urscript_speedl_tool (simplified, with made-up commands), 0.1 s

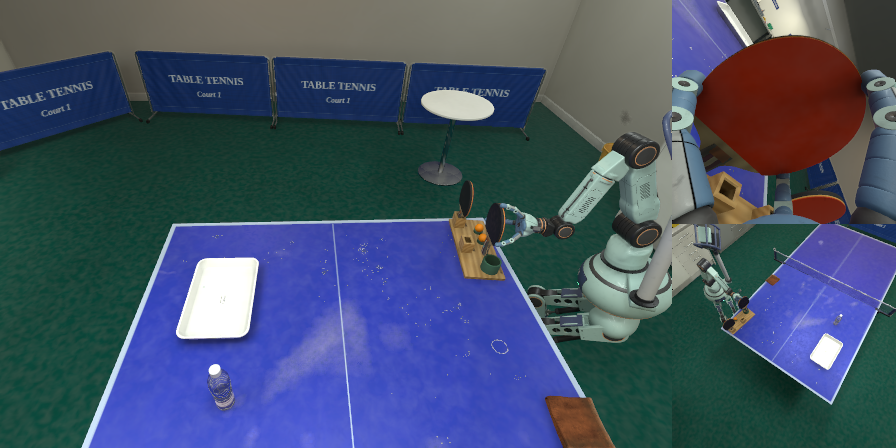R 648 918 1106, -100 -1 5, 5 -50 86, 142, tips 0 -86 144, 74 41 145, -74 41 145. Base. Camera 1178, 2 65 76, 100 -3 0

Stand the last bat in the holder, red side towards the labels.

speedl(in_tool([0.000, 0.000, 0.000, 0.00, 0.00, 0.00]), a=5)
rq_move(4)
set_thumb([0.000, 0.000, 0.000])
set_index([0.000, 0.000, 0.000])
set_middle([0.000, 0.000, 0.000])
set_base([0.000, 0.000, 0.00])
